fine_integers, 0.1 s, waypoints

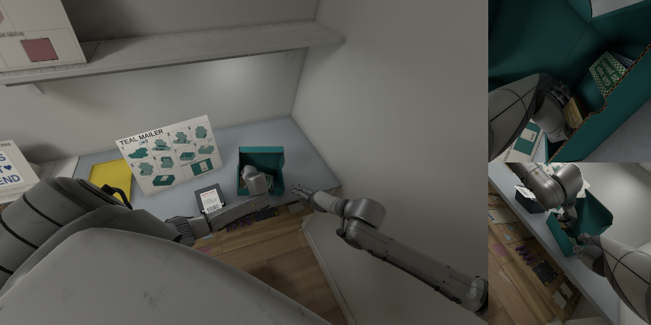R 511 -66 118, 4 8 -100, 41 91 9, 39, tips 30 105 101, 29 155 104, 4 166 110, -19 153 110. L 558 261 36, -7 34 -94, -93 -37 -7, 64, tips 12 -9 134, 26 -92 135, 6 -86 135, -11 -45 63. Base. Head 28 52. Camera 121 35 818, 54 29 -79, 47 -88 0
51116,-6583,11751,6642,30463,1327,3933,3048,10480,10087,2890,15474,10448,447,16591,10983,-1880,15304,10973,55823,26114,3610,-23828,15975,3618,6405,1173,-891,13419,2584,-9188,13549,638,-8644,13484,-1098,-4460,6293,0,0,0,4927,9029

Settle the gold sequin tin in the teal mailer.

51181,-6612,11685,6640,30461,1337,3915,3021,10483,10086,2957,15473,10409,442,16598,10975,-1911,15630,10541,56337,25517,3721,-23837,16012,3626,4910,1171,-1907,13385,2522,-8672,13539,655,-8355,13449,-1097,-4529,6092,-10,-18,-4,4912,9028
